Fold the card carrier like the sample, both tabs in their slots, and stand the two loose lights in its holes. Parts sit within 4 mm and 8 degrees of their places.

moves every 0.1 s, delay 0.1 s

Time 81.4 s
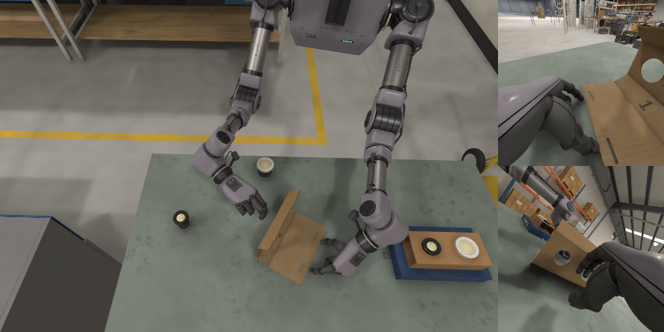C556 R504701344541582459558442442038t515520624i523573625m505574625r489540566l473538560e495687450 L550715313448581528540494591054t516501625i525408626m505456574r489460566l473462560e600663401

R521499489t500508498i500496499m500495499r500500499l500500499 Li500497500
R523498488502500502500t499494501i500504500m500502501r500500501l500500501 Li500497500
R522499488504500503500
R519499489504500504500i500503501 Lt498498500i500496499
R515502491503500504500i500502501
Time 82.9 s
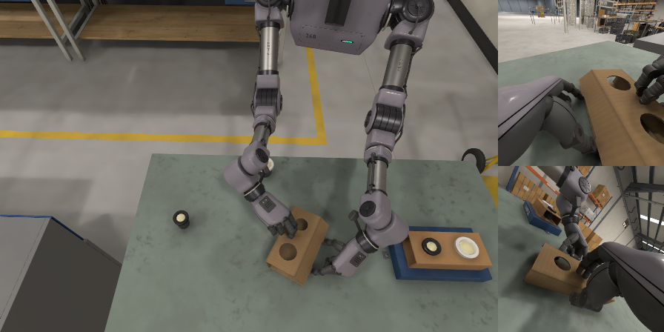C556 R524705332529591471564458436036t515521624i523573625m505572624r489540566l473537559e514678437 L550715313448581528540494591055t515501625i525405625m505456574r489460566l473462560e600663401

R500504501501500500500m500501502 L500505503t499491501i499511501m500500498r500500498l500500498
Rm500502502 Lt500486501i499517501m500500497r500500497l500500497
Ri500499500 Lt500488501i499514501m500500497r500500497
R498505503 Lt500495500i500503500m500500497r500500497l500500498
R495507504m500503502 Lt499504499i501493499m500500497r500500497l500500498
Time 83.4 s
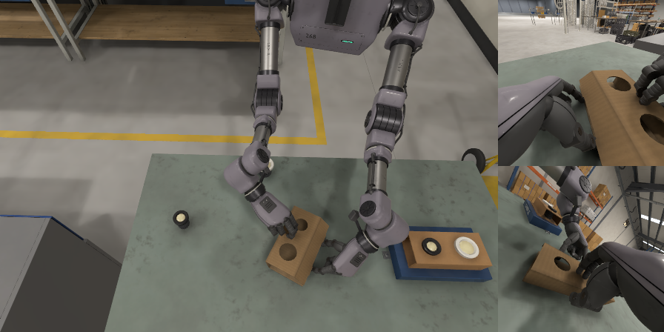C556 R524705332529591471564459436035t515521624i523572625m505571624r489540566l473537559e514678437 L550715313448581528540494591044t516495625i524415627m505456571r489460563l473462557e600663401

R495508504 Lr500499498l500499498
R497509503m500502502 Lm500500501r500499501l500499500
R499508502 Lm500500503r500500503l500500502
Lm500500503
Rm500500501 Lm500500502r500500502l500501502
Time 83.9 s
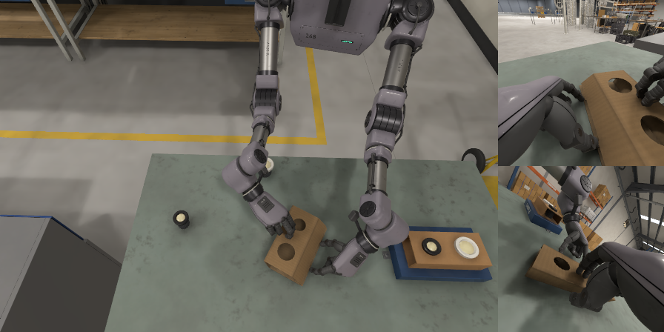C556 R523707333529591470564458436037t515521624i523572625m505574626r489540566l473537559e513679438 L550715313448581528540494591048t516497625i524410626m505456570r489460562l473462556e600663401

Li500498500
hold
R505503499503500502500m500499501
R513500494505500504500 L502506503
R516498492504499503500 L502506503501499500500
R512497495 L500506504
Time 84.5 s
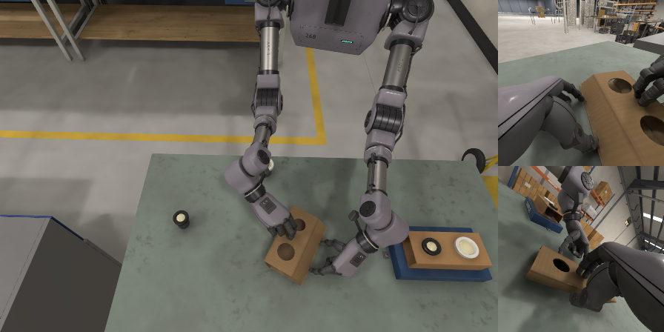C556 R525706331527592473565462435036t515521624i523572625m505572626r489540566l473537559e515677436 L550715313448581528540494591049t516497625i524409626m505456572r489459564l473463558e600663401

R508498497 L498506505
R508499497t501504500 L497506505
R509499497m500501500 L497506505
R509500497t502508500
R507501498t503510499
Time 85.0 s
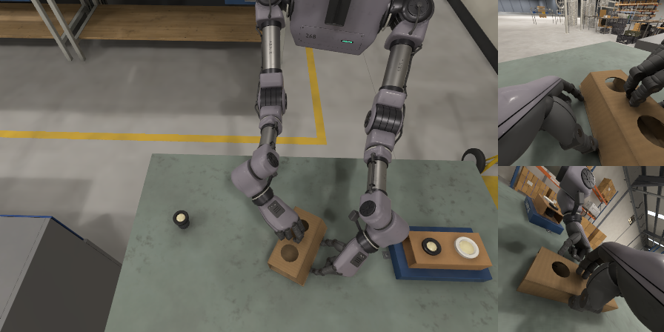C556 R529705329525593474566464435042t513515625i523572625m505571626r489540566l473537559e517673433 L551715313448581528539494592050t515498625i525409626m505456572r489459564l473463558e600663401

R505504500t502509499i500497500m500498500
Rt502514498i500495499m500495499r500500498l500500498
Rt503520497i499493498m500492498r500500497
Rt503524496i499492498m500491498r500500497l500500497
Rt503525495i499492498m500491497r500500497
Rr500500497l500500498
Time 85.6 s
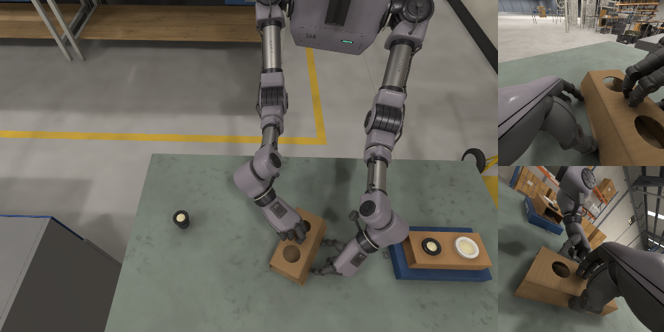C556 R530704328525593474566464435039t513514625i522568625m505569624r489540563l473537557e518673433 L550715313448581528539494592050t515498624i525409626m505456572r489459564l473463558e600663401

R504507500t503523496i500495499m500494499r500500497l500500498
R506509499t503520497i500495499m500497500r500500497l500500498
R506510499t503518497i500496499m500499500r500501497l500501498 L497504506500500499500
R506510501t503516498i500498500m500500501r500501497l500501498 L498501506
Rt503514498i500499500m500501501l500501498 L497499506500499498500
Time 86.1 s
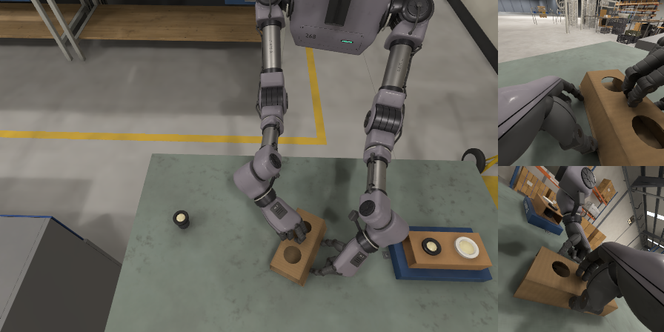C556 R530705328526593474566463435037t513515624i522567624m505565623r488541558l473538554e518672433 L550715313448581527539494592051t515498624i525408626m505456572r489459564l473463558e599664402

Rr500501499l500501498 L494497506499499498500
L491497507
Rt503515498m500500501r500501499l500501499 L489498508500501500500
Rt503518498i500497500m500499501l500501499 L487501509
Rt503520498m500498501 L486502510
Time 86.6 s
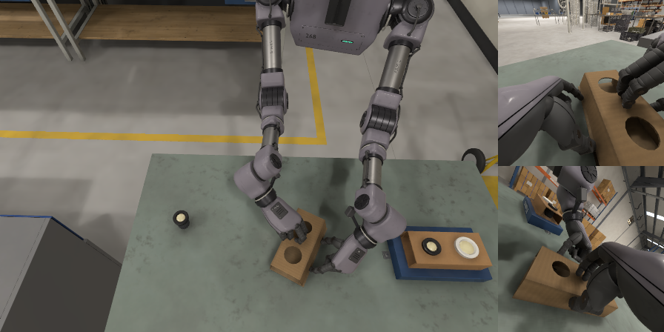C556 R531704327526593473566463435037t513514624i522567624m505565623r488542556l472539551e518673433 L549713314451583525537494593053t512499624i525406625m505456572r489459564l473463558e597668405

R504511502t503520497i500497500 L487503509
R504513502t503519497
Rt503515498i500499500m500500501 L495502505
Rt503513499i500500501m500501501 L499502503
Rt503511499m500502501 L500502502
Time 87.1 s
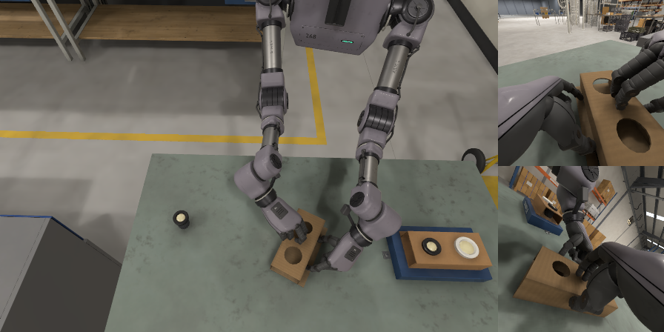C556 R531705327526593473566463435036t513515624i522567624m505566623r488543556l472540551e518673433 L547713315451583525537494593053t512499624i525406625m505456572r489459564l473463558e597668405

Rt503510499i500501500r500500501l500500501
Rt502508499m500501501r500500502
Ri500501501m500502502r500499502l500499502 L499501503
Rt502510499i500499500m500500501r500499502
R502509502t502507500i500503501m500504502r500499502l500499502 L501501502
R498504504t502494502i501513503m500517504r500499504l500499504 L504500499
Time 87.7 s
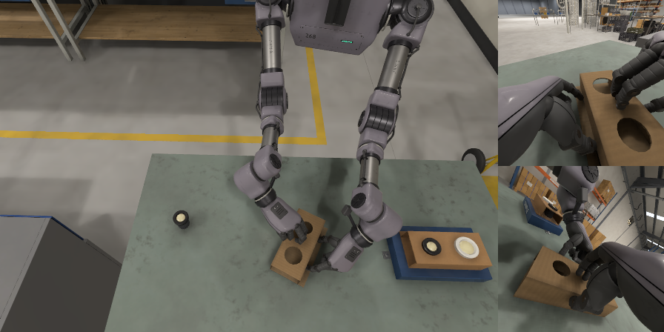C556 R531705328526593473566463435037t513516624i522568624m505567623r488542558l473539553e518673433 L547714315450583525538494592053t513499624i525406625m505456572r489459564l473463558e597668405

R496496506t502480501i502527502m500524504r500499506l500499505 L507494497t502501500m500500501r500500501l500500501
R494486505t501476499i503527499m500527501r500499506l500499505 L508485496
R491474503i502517498m500519498 L508476495t500502500i500499500m500500502r500500502l500500501
R489467504 L508469494t500501500l500500501
R490467505t500498500 L508467495
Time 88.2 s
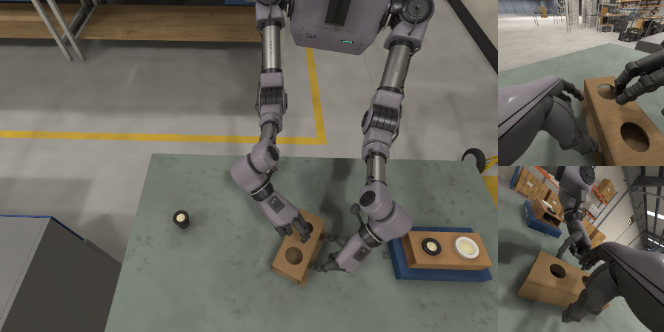C556 R528697330526593474566464435091t515494624i525600625m505599625r489540566l473538559e517673433 L551706313450583526538494592054t515500624i525407626m505456574r489460566l473463559e599666403

R490470506m500501500 L508468496
R492478505 L506476497
R496490502 L503489499
hold
L500501501
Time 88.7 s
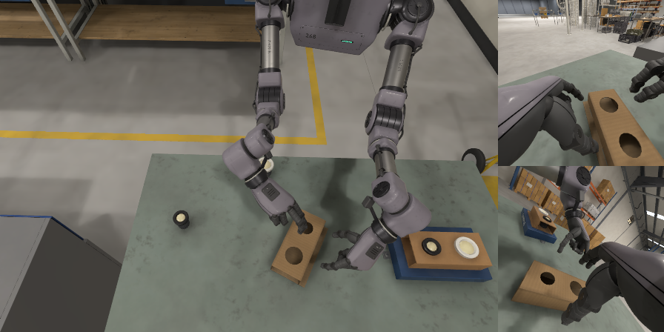C556 R524686332526593474566464435093t515493624i525600625m505601625r489540566l473538559e515672432 L554694312450583526538494592054t515501624i525407626m505456574r489460566l473463559e600664401

hold
Ri500501500m500498500
Rt500499500i500502500m500480497
Rt500497499i500503500m500459484
Rt500496499i500503500m500451462
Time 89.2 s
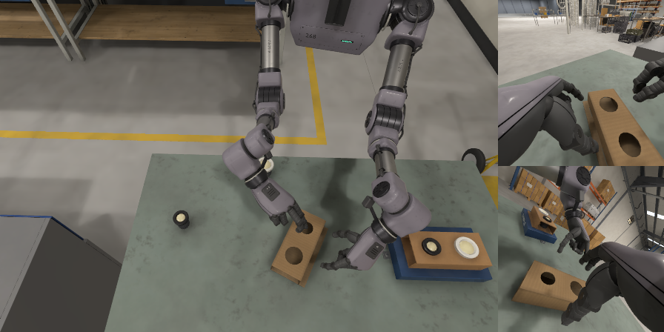C556 R524686332526593474566464435088t515492624i526602625m505587623r489540566l473538559e515672432 L554694312450583526538494592054t515501624i525407626m505456574r489460566l473463559e600664401

Rm500466459
Rt501498499
hold
Rm500499494
Rt500499500m500500495
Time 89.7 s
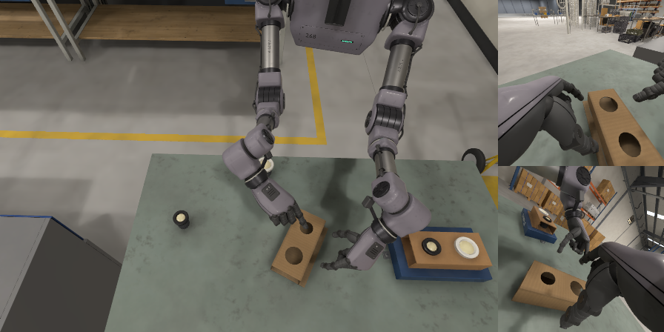C556 R524686332526593474566464435069t515489623i526603625m505543579r489540566l473538559e515672432 L554694312450583526538494592054t515501624i525407626m505456574r489460566l473463559e600664401

hold
R499500500500501500500t500508501i500498500 L501498500
R493499501501505498500t500512501i500495500 L505489502499495501500
R486499503502509495500t499511501i499493500 L509479505499490503500
R479500505502513493500t500509500i500494499 L512473509499486504500
